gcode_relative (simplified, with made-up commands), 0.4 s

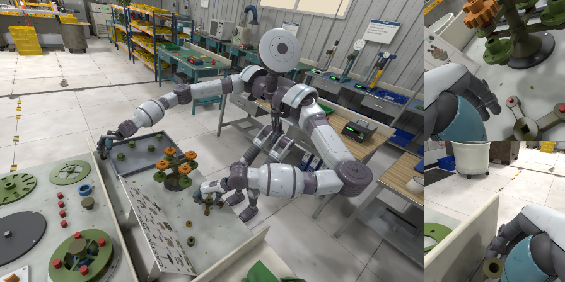R 1052 -379 818, 45 10 -89, 20 -98 0, 25, tips 21 35 153, 34 81 154, 9 81 154. L 699 242 824, 0 0 -100, -74 67 0, 51, tips 21 -22 153, 34 -93 155, 9 -94 154. Base. Camera 1133 719 1643, -53 -63 -57, -81 57 12

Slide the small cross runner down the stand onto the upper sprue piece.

T1 G91 G1 X-22.4 Y28.2 Z66.8 A0.0 B0.0 C7.8 S9.3
T1 M100 (thumb) -0.2 2.7 -1.0
T1 M100 (index) -0.7 -2.8 -1.1
T1 M100 (middle) -0.1 -2.8 -1.4
T2 G91 G1 X0.0 Y0.0 Z0.0 A0.0 B0.0 C0.0 S51.5
